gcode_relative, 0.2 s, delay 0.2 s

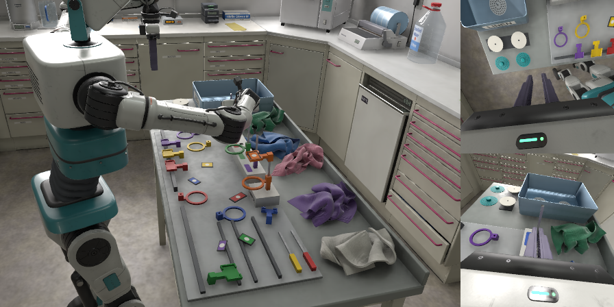R 620 106 95, 26 79 -55, 95 -31 0, 4. L 400 329 255, 0 0 -100, -31 -95 0, 24. Base. Camera -183 -1126 738, 48 73 -49, 85 -53 3

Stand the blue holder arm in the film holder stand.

T1 G91 G1 X0.2 Y-0.1 Z-3.8 A0.0 B0.0 C0.0 S13.7
